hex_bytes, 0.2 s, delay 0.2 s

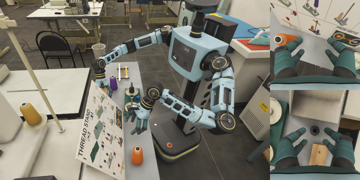R -192 692 713, 13 88 -45, -96 0 -28, 46, tips 19 -31 131, 19 31 131, -19 31 131, -19 -31 131. L -6 624 450, -43 88 -18, -39 0 92, 62, tips 19 39 131, 19 -39 131, -19 -39 131, -19 38 131. Base. Camera 754, 0 66 76, 100 -1 0

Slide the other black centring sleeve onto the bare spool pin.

7AD804882800800800976800800800800800800800800800800800800800800800800800800710800800800800800800800800800800800800800800800
